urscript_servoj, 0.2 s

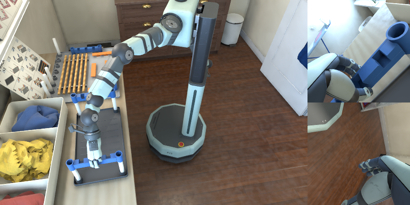R joints -10 3 3 29 35 63 6, -97 -346 558, -15 -52 -84, 96 12 -25, 81, tips 13 -10 103, 18 89 104, 3 90 105, -11 90 102. L joints 112 59 -37 46 13 -32 46, 230 827 976, 1 0 -100, 45 -89 1, 22, tips 11 -20 104, 19 -55 105, 4 -55 106, -8 -37 47. Torso joints 824. Base. Camera -133 1213 1854, 18 -65 -74, -96 -26 0
servoj([-0.1686, 0.0581, 0.0608, 0.5010, 0.6192, 1.1031, 0.1006]) # right
rq_move(0) # right
set_thumb([0.013, -0.010, 0.103]) # right
set_index([0.018, 0.089, 0.104]) # right
set_middle([0.003, 0.090, 0.105]) # right
set_ring([-0.011, 0.090, 0.102]) # right
servoj([1.9469, 1.0353, -0.6479, 0.8038, 0.2335, -0.5601, 0.8078]) # left
rq_move(185) # left
set_thumb([0.011, -0.020, 0.104]) # left
set_index([0.019, -0.055, 0.105]) # left
set_middle([0.004, -0.055, 0.106]) # left
set_ring([-0.008, -0.037, 0.047]) # left
set_torso([0.824])
set_base([0.000, 0.000, 0.0000])

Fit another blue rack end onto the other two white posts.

servoj([-0.1695, 0.0589, 0.0595, 0.4987, 0.6162, 1.1017, 0.0993]) # right
servoj([2.0138, 1.0196, -0.6942, 0.8316, 0.2453, -0.5639, 0.7893]) # left
rq_move(179) # left
set_thumb([0.011, -0.019, 0.104]) # left
set_index([0.019, -0.057, 0.105]) # left
set_middle([0.004, -0.057, 0.106]) # left
set_base([0.000, 0.000, 0.0001])
